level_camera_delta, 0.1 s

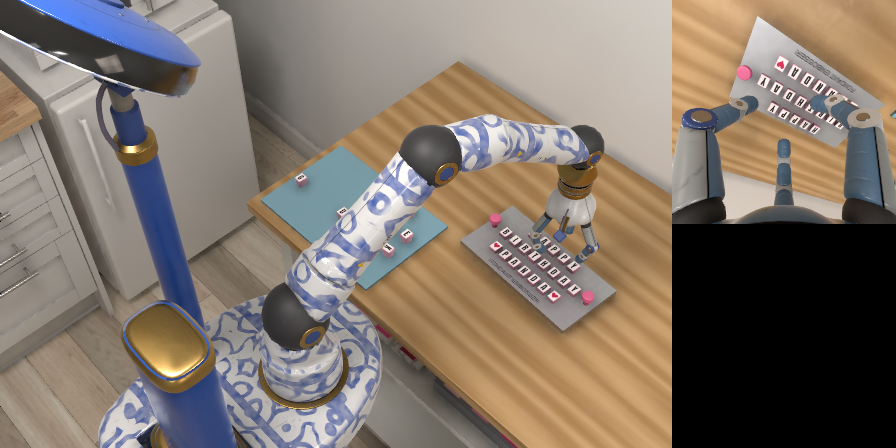R 372 1385 1104, 1 100 -4, -60 4 80, 67, tips 0 -41 147, 36 21 147, -36 21 147. Base. Camera 1513, -3 76 65, 100 5 0

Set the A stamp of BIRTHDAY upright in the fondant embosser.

R472461529502500501535t500480500i517510500m483510500 B500500500
